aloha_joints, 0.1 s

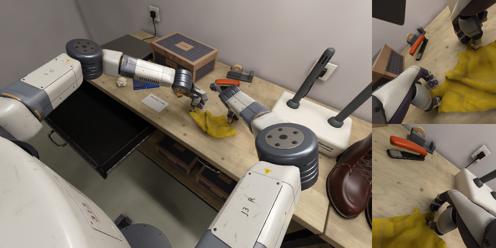R joints 93 6 -121 57 -107 54 -102, 729 -54 915, -4 1 -100, 97 -24 -4, 31, tips 15 24 124, 24 70 125, 6 70 125, -10 40 66, -21 39 60. L joints 88 28 -107 79 61 -51 60, 681 117 916, -5 1 -100, -99 10 5, 31, tips 15 -24 124, 24 -70 126, 6 -70 125, -10 -40 66, -21 -39 59. Torso joints 723. Base. Camera 166 -186 1510, 52 37 -77, 61 -79 3
[1.544, 0.484, -1.862, 1.375, 1.070, -0.893, 1.046, 0.32, 0.015, -0.024, 0.124, 0.024, -0.070, 0.126, 0.006, -0.070, 0.125, -0.010, -0.040, 0.066, -0.021, -0.039, 0.059, 1.628, 0.108, -2.109, 0.991, -1.860, 0.937, -1.776, 0.32, 0.015, 0.024, 0.124, 0.024, 0.070, 0.125, 0.006, 0.070, 0.125, -0.010, 0.040, 0.066, -0.021, 0.039, 0.060, 0.723, 0.000, 0.000, 0.000]

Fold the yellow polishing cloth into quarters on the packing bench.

[1.542, 0.484, -1.863, 1.378, 1.068, -0.894, 1.048, 0.16, 0.015, -0.035, 0.124, 0.024, -0.059, 0.126, 0.006, -0.059, 0.125, -0.010, -0.040, 0.066, -0.021, -0.039, 0.059, 1.629, 0.110, -2.110, 0.999, -1.862, 0.937, -1.770, 0.16, 0.015, 0.035, 0.124, 0.024, 0.059, 0.125, 0.006, 0.059, 0.125, -0.010, 0.040, 0.065, -0.021, 0.039, 0.060, 0.723, 0.000, 0.000, 0.000]
